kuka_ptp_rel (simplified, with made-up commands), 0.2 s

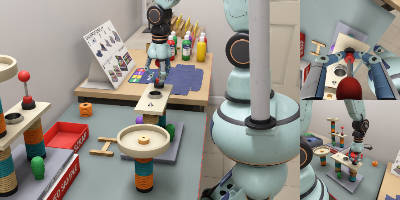R joints 11 5 136 2 31 165, 301 -59 235, 0 0 -100, -100 -5 0, 24, tips 0 -21 147, 16 9 147, -18 11 147. Torso joints 281. Base. Camera -96 1153 706, 31 -86 -40, -94 -34 0

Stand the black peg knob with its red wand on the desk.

PTP_REL {A1 0.04, A2 0.02, A3 -0.02, A4 0.03, A5 0.01, A6 -0.06}
GRIP(7.8)
SET_thumb({thumb_x 0.0, thumb_y 5.3, thumb_z -1.8})
SET_index({index_x -2.6, index_y -1.3, index_z -2.1})
SET_middle({middle_x 6.3, middle_y -3.6, middle_z -2.2})
